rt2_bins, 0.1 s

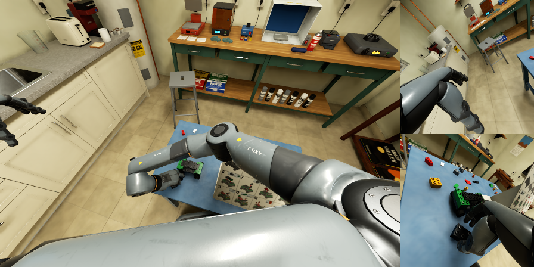R 331 104 35, 1 0 -100, 38 -92 0, 44, tips 17 16 123, 26 76 125, 6 77 124, -13 40 67. L 434 472 413, 1 0 -100, -100 0 -1, 96, tips 17 13 122, 29 -106 123, 6 -107 125, -18 -107 121. Base. Head -7 55. Camera 122 -9 719, 57 -7 -82, -13 -99 0

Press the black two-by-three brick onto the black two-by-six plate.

0 127 128 125 128 128 128 139 128 128 128 128 128 128 128 128 128 128 128 128 128 128 128 128 128 128 0 128 128 128 128 128 128 128 128 128 128 128 128 128 128 128 128 128
